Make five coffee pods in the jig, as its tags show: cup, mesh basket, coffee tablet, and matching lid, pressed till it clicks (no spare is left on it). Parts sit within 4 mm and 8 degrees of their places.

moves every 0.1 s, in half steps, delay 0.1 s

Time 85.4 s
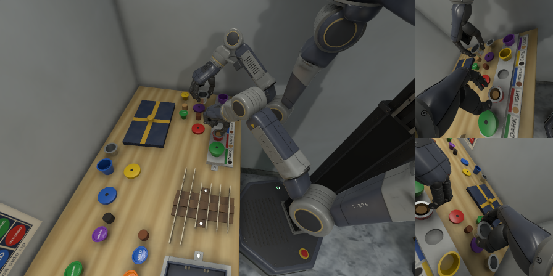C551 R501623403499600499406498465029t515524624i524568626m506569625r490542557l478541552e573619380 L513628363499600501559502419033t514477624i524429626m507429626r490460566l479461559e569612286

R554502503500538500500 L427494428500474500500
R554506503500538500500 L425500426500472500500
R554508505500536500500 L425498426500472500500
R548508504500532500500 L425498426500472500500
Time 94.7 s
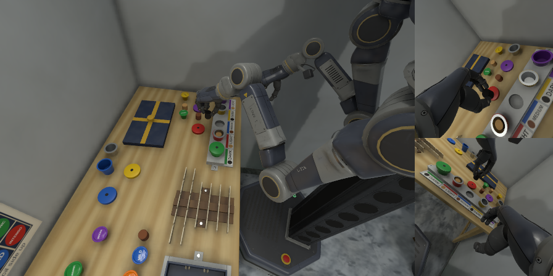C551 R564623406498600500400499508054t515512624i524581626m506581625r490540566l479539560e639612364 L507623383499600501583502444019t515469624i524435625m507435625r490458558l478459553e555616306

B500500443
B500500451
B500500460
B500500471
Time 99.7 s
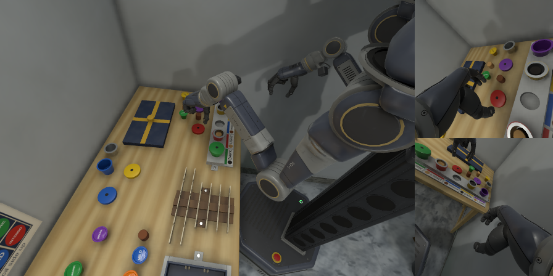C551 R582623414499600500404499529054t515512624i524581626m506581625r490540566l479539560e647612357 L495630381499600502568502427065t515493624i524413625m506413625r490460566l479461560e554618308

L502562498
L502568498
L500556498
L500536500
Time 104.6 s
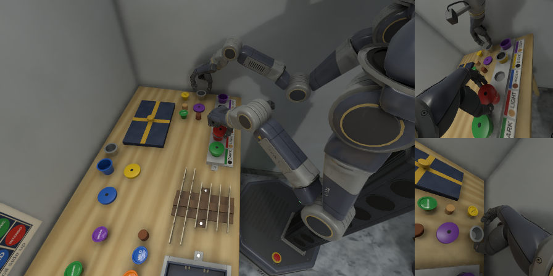C551 R497635432498600500411498545054t515512624i524581626m506581625r490540566l479539560e594609403 L517632366492599512554514417050t515486624i524421626m506420625r490458558l478459553e580616284

R502532500 L498510504
R502522500t500505500i500496500m500496500 L497504506498500498500
R502516500502500500500t500504500i500498500m500498500 L499504506487500492500
R502512498t500508499i499496499m500496499r500500497l500500498 L499506504477500487500
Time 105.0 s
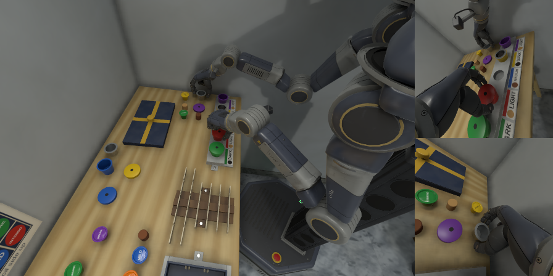C551 R497642432498600500411498545053t515513624i524581626m506580625r490540566l479539560e595610402 L516635367492599512554514417050t515486624i524421625m506420625r490457557l478459552e580616283

R500506498t500501500i500499500m500499500r500500501l500501500 L500504502485500490500
Rt500504500i500497500m500497500r500500499l500500499 L500500500
Rt500499500i500501500m500501500r500500501l500500501
Rt500504500i500498500m500498500 L502500498t501494500i500503500m500502500
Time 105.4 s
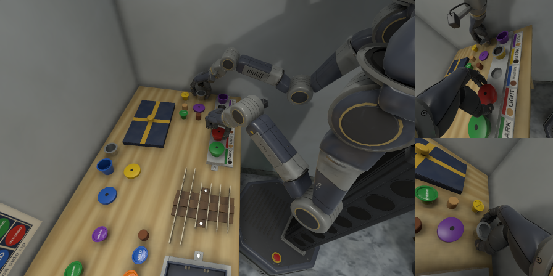C551 R497644432498600501411498545044t515518624i524577625m506577625r490540566l479539559e596610402 L516636367499600502554502416050t515486624i524421625m506420625r490457557l478459552e574618289

Rt500502500i500496500m500497500r500500501 Lt500498500i500501500m500501500
R502500500t500511500i500488500m500488500 Lt500501500i500499500m500499500
Rt500511500i500488500m500488500 Lt500502500i500498500m500498500
Rt500501500i500498500m500498500 Lt500504500i500497500m500496500
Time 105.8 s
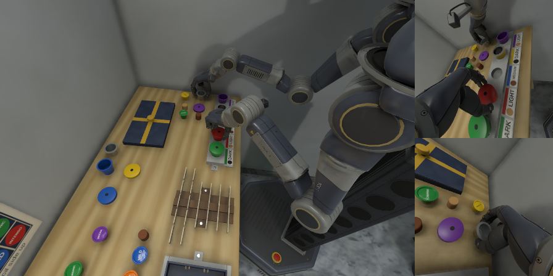C551 R497644432498600501411498545035t515522624i524572626m506572625r490540566l478539559e596610402 L516636367499600502554502416051t515487625i524420625m506420626r490457557l478459552e574618289

Rt500504499i499500499m500501499r500500499l501500499 Li500497500
Rt501507498i499499499m500500499r500500497l501500497 Lm500498500r500501502l500501501
Rt501509498i499496499m500496499 Lr500500503l500500503
Rt500507499i500495499r500500497 Lr500500504l501502505
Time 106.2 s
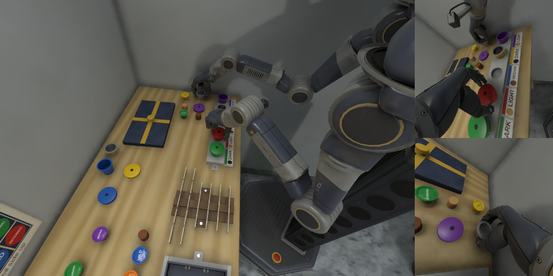C551 R497644432498600501411498545031t515525624i524570625m507571625r490540565l479539558e596610402 L516636367499600502554502416058t515490625i524417625m506416626r490458558l478459553e574618289

Rt500506499i500494499r500500497l500500498 Lr500500504l500501503
Rl500500498 Lr500500503
Rr500500497l500501498 Ll500500502
Lr500500502
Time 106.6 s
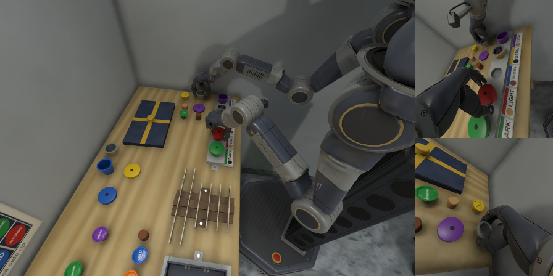C551 R497644432498600501411498545029t515525624i524569625m507569625r490540560l479540554e596610402 L516636367499600502554502416059t515490625i524417625m506416626r490458563l478460558e574618289

Rr500501498l500501498
L502490500l501500501
L502482498t500497500i500504500m500504500r500502502l501501501
Rt501507499r500501499l500501499 L500480500t500489500i500512500m500512500
L500482500i500512500m500512500
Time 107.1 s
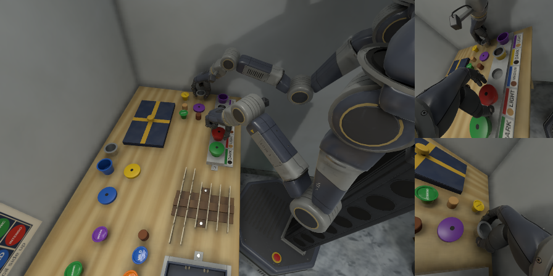C551 R497644432498600501411498545029t515525624i524569625m507569625r490541559l478540553e596610402 L516634367499600502554502416058t515490625i524417625m506417626r490459565l479461559e573618290

L500486500t500489500i500511500m500512500
Ri499496500r499501499 Lt500496500i500505500m500506500
L502498498t500497500i500503500
L502500498t500500499
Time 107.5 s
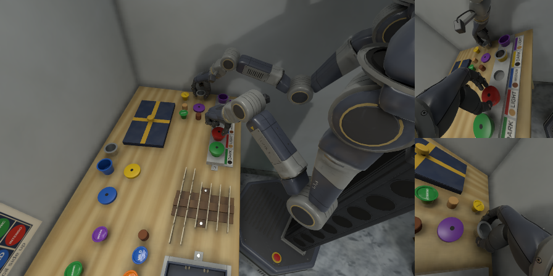C551 R497644432498600501411498545030t515525624i524569626m507569625r490542558l478541552e596610402 L516632367499600502554502416032t515478625i524431625m506431626r490460566l479461559e572619291

L502504500t501495499i499503500m500503499r500500499l500500499
L502510500t500497500i500501500m500501500r499500500l500499500
L502512498t500497500i500501500m500502500
L502514498i500499500m500499500r500500501l500500501
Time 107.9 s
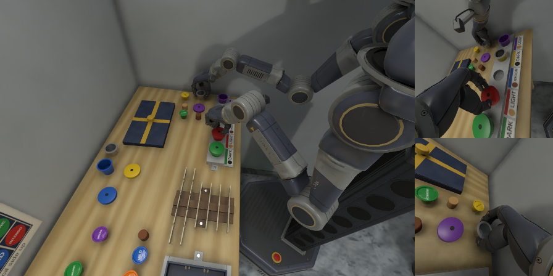C551 R497644432498600501411498545030t515525624i524569626m507569625r489542557l478541552e596610402 L516633367499600502554502416026t515475624i524433625m506433625r490460565l479461559e572619291

L500516498
L502520498
L500520498
L500520498m501498501
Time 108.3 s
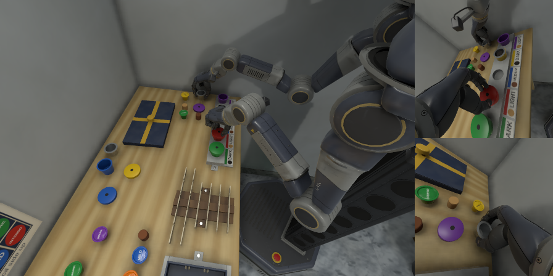C551 R497644432498600501411498545030t515525624i524569626m507569625r489542557l478541552e596610402 L516634367498600503554503416026t515474624i524433625m506433625r490460566l479461560e573618290

Lt500499501i500499500
hold
Lt500495500i500502500m500501500r500500498l500500499
Lt500493499i500504500m500503500r500500497l501500497
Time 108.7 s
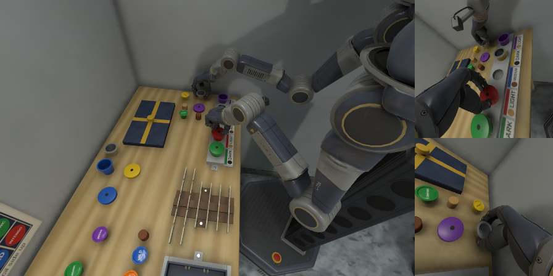C551 R497644432498600501411498545030t515525624i524569626m507569625r489542557l478541552e595610402 L516634367499600502554503416027t515474624i524432625m507433625r490460566l479461560e573618290

R500496500 L502516498t500494499i500503500r500500498l501500498
R500478500 L501496496498498500500t500496499i500501500m500501500
R500456500 L493472493t500500499i500498499m500497500r500500501l500500501
R502430498 L462454485502494500500t500514501i500487500m500486501r500500502l500500502
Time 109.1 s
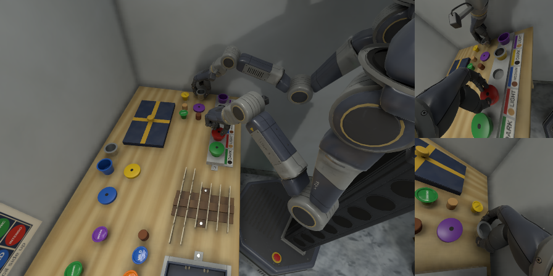C551 R497640433498600501411498545030t515525624i524569626m507569625r489542557l478541552e595610402 L515631366499600501555501417022t515471624i524434625m507434625r490460564l479461558e571619292

R511414495 L431454473502488500500t500518500i500484500m500484500
R536426487 L412472462500486500500t500514500
R563448478 L402490459500484502500
R582478472 L398498461500484502500t500502500
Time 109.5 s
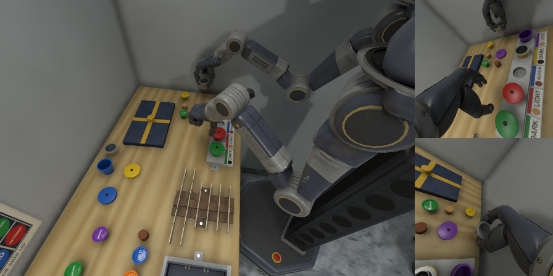C551 R504624430498600501411498545030t515525624i524569626m507569625r489542557l478541552e596610402 L497625359499600501564502423055t515488624i524418625m507418625r490460566l479461560e562620301

R589502469 L400498461500484500500
R581514470 L400498461500484500500
R566516476 L400498461500484502500
R538512487 L400498459500484502500
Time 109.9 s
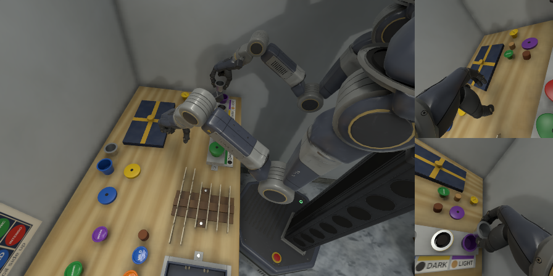C551 R520625425498600501411497545030t515525624i524569626m507569625r489542557l478541552e606615397 L477625352499600501571501430056t515489624i524418625m507418625r490460566l479461560e553619306

Rt502507499i499495499 L400500459500484502500
L400500461500484502500
L400498461500484502500
L402498461500484502500
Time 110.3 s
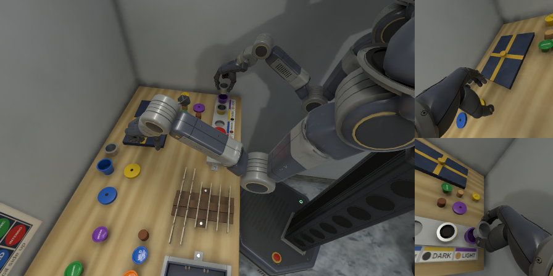C551 R523626424498600501411498545030t516525625i524569626m507569625r489542557l478541552e611617395 L454625343499600501579501439056t515489624i524418625m507418625r490460566l479461560e540615311

L402498461500484502500
L402502461500484502500
L404508461500486502500
L414514467500486502500
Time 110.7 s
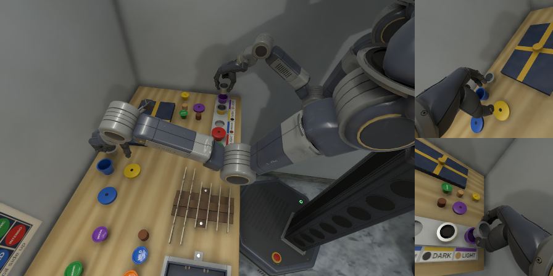C551 R523626424498600501411498545030t516525625i524569626m507569625r489542557l478541552e610617395 L431626334499600501586501449056t515489624i524418625m507418625r490460566l479461560e525607312

L431518473500488502500
L464512485
hold
Rt500507498 L502498502
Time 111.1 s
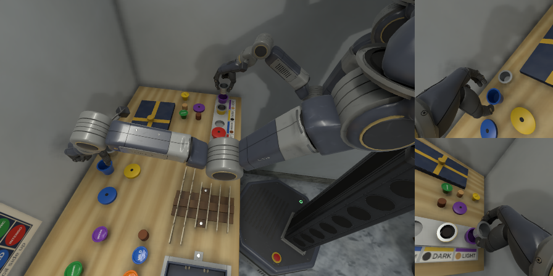C551 R522626424498600501411498545030t516525625i524569626m507569625r489542557l478541552e611617395 L419629329499600501589501454056t515489624i524418625m507418625r490460566l479461560e515600312

hold
hold
hold
hold
hold
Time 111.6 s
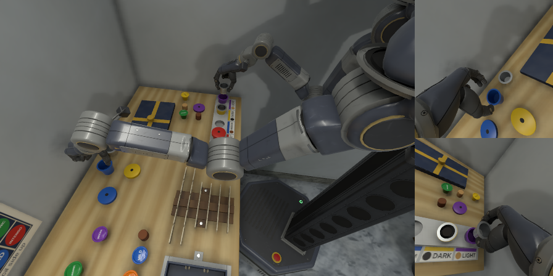C551 R523626424498600501411498545030t516525624i524569626m507569625r489542557l478541552e611617395 L419629329498600501589502454056t515489624i524418625m507418625r490460566l479461560e515600312

L504498501
hold
L504498501
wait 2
R504512499 L502514500
R506524499 L502532500
R506530501 L502546500500498500500
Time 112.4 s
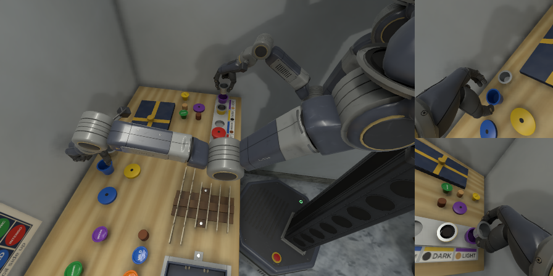C551 R523627423498600501411498545030t516525624i524569626m507569625r489542557l478541552e611617394 L419630329498600501589502454056t515489624i524418625m507418625r490460566l479461560e516601312

R504528501 L502550500t500495500i500504500m500504500
R502522500 L502542500i500502500m500501500
R502518500 L502528498t500492500i500504500m500503500r500500497l500500498
R502510500 L504512499t500499500i500501500m499500500r500499500l500499500
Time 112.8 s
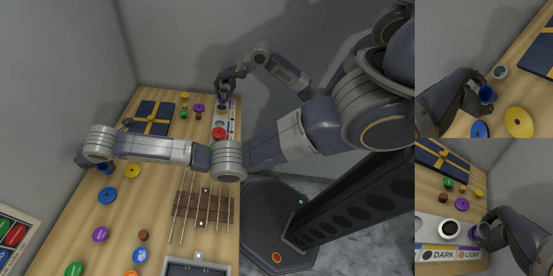C551 R523633423498600501411498545030t516525624i524569626m507569625r489542557l478541552e614618393 L419641329499600501589502455050t515486624i524420625m507420625r490460566l479461560e518603311

Lt500496500i500503500m500503500r500500499l500500499
Rt499507499m500498499 Lt500501500i500501500r500500502l500500501
Rt499505499i500497499 Lt500497500i500502500m500501500r499500500
Rt500502500i500499500m500499500 Li500503500m500502500r500500501
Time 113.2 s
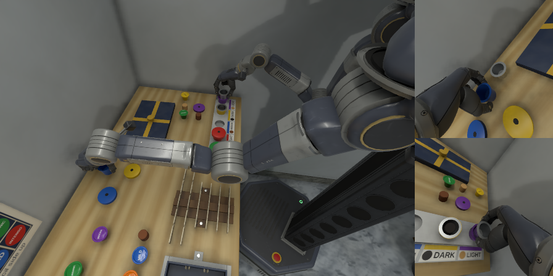C551 R523635424498600501411498545030t515525624i524569626m507569625r489542557l478541552e615618392 L419643329498600501589502455044t515482624i524422625m506422625r490460565l479461559e518603311

Rt501499500i500501500m500501500 Lt500490500i500511500m500511500
Rt501498500i500502500m500502500 Li500511500
Rt501497500i500504500m500503500 Lt500499500i500499500m500499500
Rt500496500i500505500m500504500 L502498500t501495499i499499499m500497499r500500498l501500499
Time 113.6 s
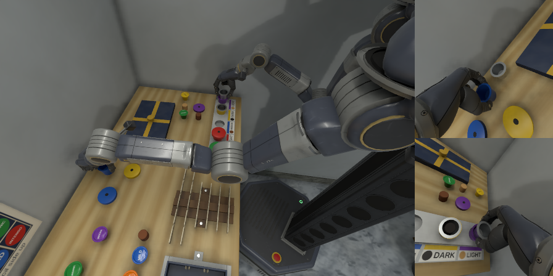C551 R523635424498600501411498545032t515523624i524570626m507571625r489542557l478541552e615618392 L419643329498600501589502455036t515480625i524428626m507428626r490460566l478461559e518603311

Rt500492500i500509500m500508500r500499504l500500502 Lt501492498m500498499r500500497l501500497
Rl501497503 Lt501492498i499505499m500504499
Ri500504499l500499503 Lt500494499r500500497l501500497
Rr500500502 Li500507499r500500497l500500498
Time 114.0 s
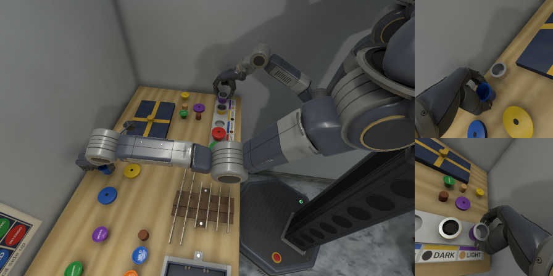C551 R523635424498600501411498545047t515516624i524579626m507578625r490541560l478541554e615618392 L419643329498600501589502455037t515477624i523425625m507425625r490460563l479461557e518603311

Rr500500502l500500502 Lt500494499i500505499l500500498
Lr500500497l500500498
Rr500500502
Rr500500502l501500502
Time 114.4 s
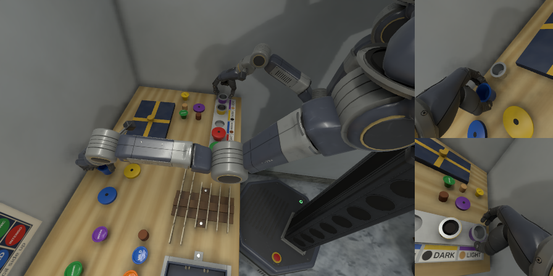C551 R523635424498600501411498545050t515514624i524580625m507579625r490541563l478540557e615618392 L419643329498600501589502455036t515478624i524427625m507427625r490460560l479461554e518603311

Rr500500502 Lt501492499r499499499l500499499
R504496501t500497500i500502500m500503500r500500502 L502494500
R504482501l500500501 L502474500
R502462500t500505500i500496500m500495500r500499501 L504450501r500499499l500499499
R502438500498498500500t500506500m500495500 L509424505500502500500
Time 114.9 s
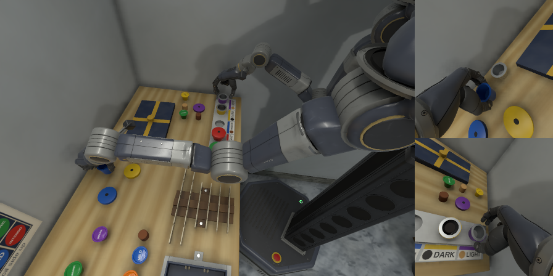C551 R523633424498600501411498545054t515512624i524581625m507581625r490541566l479540559e614618393 L419641329498600501589502455036t515478624i524427625m507427625r490459559l478460553e518603311

R500420500498496500500i500495500m500495500 L521412511500504500500
R488416502500494500500t499504500i500496500m500495500 L549432527500506500500
R469426502500490500500t499504500i500496500m500495500 L575464542500508500500
R445452507500486500500i500496500 L590486550500508498500
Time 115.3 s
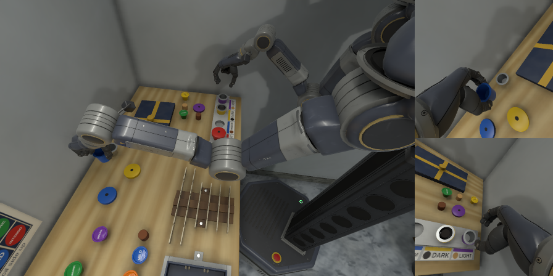C551 R522617424498600501409498542042t515518624i524575625m507575625r490540566l478539559e605615398 L424625332498600501588502453036t515478624i524427625m507427625r490459558l478459552e518603313

R426478509500484500500i500499500 L594496552500508498500
R426492509500484500500t501506499i500497500m500496499r500501498l501500498 L594502552500510498500
R439498506500486502500t500501500i499500500m500499500r500501500l501500500 L594502552500510498500
R467500504t501505499i500497500m500497499r500500499l501500499 L596500553500510500500
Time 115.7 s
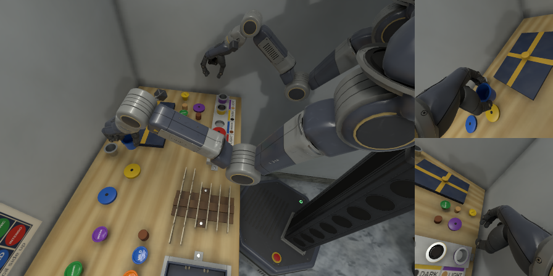C551 R505611426499600500405499531032t515524624i524571625m507570625r490540565l479539558e590606406 L446623345498600501584502446036t515478624i524427625m507427625r490459558l478459552e534612314

Rt500498500i500500501m500502500r500500501l500500501 L596500553500510500500
L594500551500510498500
Rt500497501i500501500 L594500551500510498500
R502500500500500500500 L592500552500508500500
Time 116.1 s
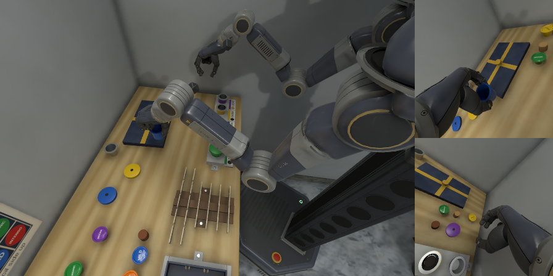C551 R503611426498600500404498529032t515524624i524571626m507571625r490540566l479539559e590606406 L465623355498600501581502441036t515478624i524427625m507427625r490459558l478459552e543616312

L592500552500508500500
L594500551500510498500
L592500550500510498500
L592500550500510500500
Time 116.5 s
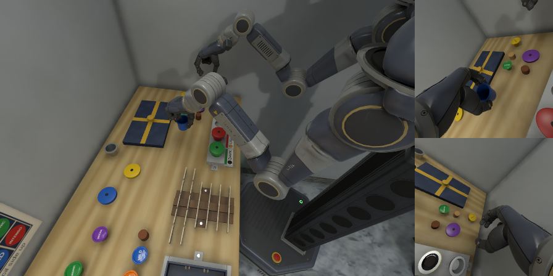C551 R503611426498600500404498529034t515522625i524571625m507571625r490540566l479539559e590606406 L488623368498600501576502435036t515478624i524427625m507427625r490459558l478459552e554618308

L592500552500510500500
L590506550500508498500
L589516548500508498500
L577526542500508500500
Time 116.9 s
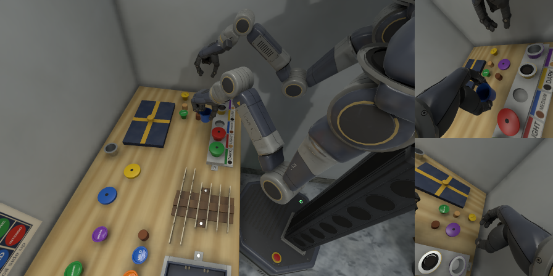C551 R503611426498600500404498529034t515522625i524571625m507571625r490540566l479539559e590606406 L505624379498600501572502430036t515478624i524427625m507427625r490459558l478459552e557619306

L562528534500508500500
R500498498 L536518519
hold
hold
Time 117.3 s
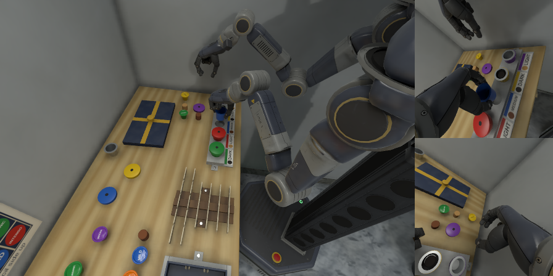C551 R503611426498600500404498529034t515522625i524571625m507571625r490540566l479539559e589606406 L518629386499600501568502427036t515478624i524427625m507427625r490459558l478459552e560619304

L500500498
hold
hold
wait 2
L500498498
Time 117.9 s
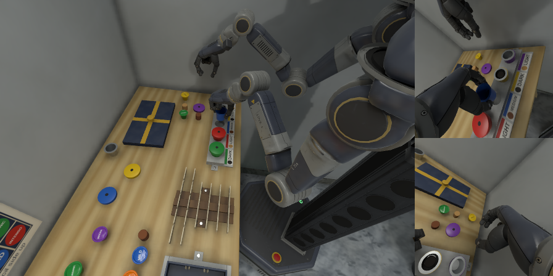C551 R503611426498600500404498529034t515522625i524571625m507571625r490540566l479539559e589606406 L518629386499600501568502427036t515478624i524427625m507427625r490459558l478459552e560619304

hold
L500500498
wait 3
L502516498
L502532496
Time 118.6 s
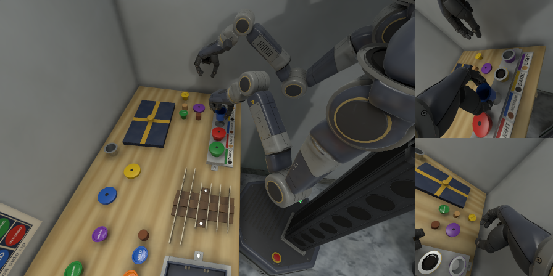C551 R503611426498600500404498529034t515522625i524571625m507571625r490540566l479539559e589606406 L518630386499600501568502427036t515478624i524427625m507427625r490459558l478459552e560619304

L501540496
L500540498
L502532498
L502522498t500494499i500503500m500502500r500499500
